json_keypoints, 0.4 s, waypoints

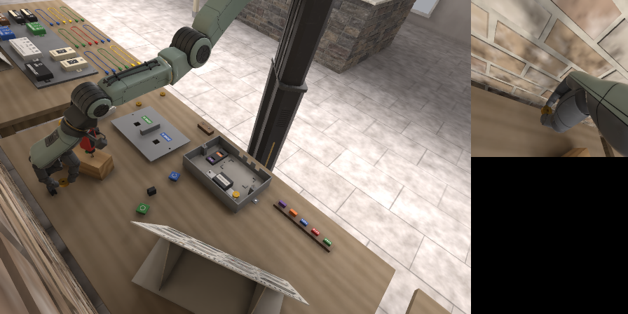R 607 575 170, 0 0 -100, 87 50 0, 9, tips 20 36 148, 21 75 150, 8 54 76, -13 51 68. Base. Camera 245 1071 835, -14 -69 -71, -99 3 17
{"arm": {"points": [606.8, 574.8, 289.8, 594.6, 567.6, 169.7, 619.9, 582.0, 169.8], "thumb": [19.6, 36.4, 148.5], "index": [21.2, 75.0, 150.2], "middle": [8.1, 54.1, 76.0], "ring": [-13.3, 50.8, 67.6]}, "base": [0.0, 0.0, 0.000]}

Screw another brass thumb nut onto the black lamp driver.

{"arm": {"points": [470.9, 508.5, 265.7, 464.3, 502.0, 145.6, 478.7, 515.9, 145.8], "thumb": [20.5, 48.9, 144.8], "index": [22.9, 62.0, 146.3], "middle": [8.0, 53.6, 76.2], "ring": [-13.3, 50.8, 67.5]}, "base": [0.1, 0.0, 0.000]}
